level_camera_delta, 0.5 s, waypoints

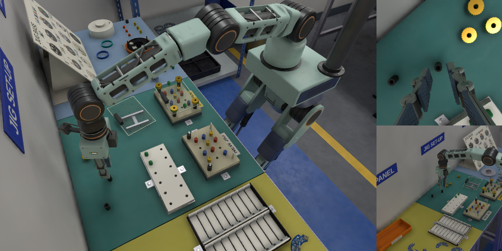R -250 687 405, -9 100 0, -8 0 100, 28. Base. Camera 756, 0 77 64, 100 0 0

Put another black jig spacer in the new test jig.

R500540498499500502500 B500500500
